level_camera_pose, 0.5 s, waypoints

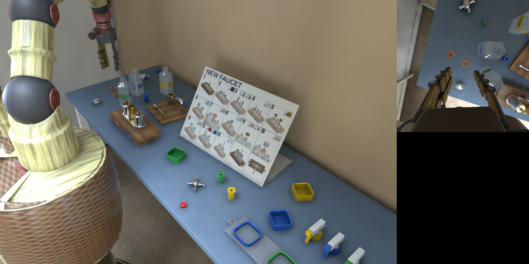R -417 650 1438, 0 100 -1, 89 -1 -46, 57. Base. Camera 809, 0 59 81, 100 0 0
R396662610500600499589499454057 B500500500

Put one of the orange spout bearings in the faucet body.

R391682622501600500599499488056
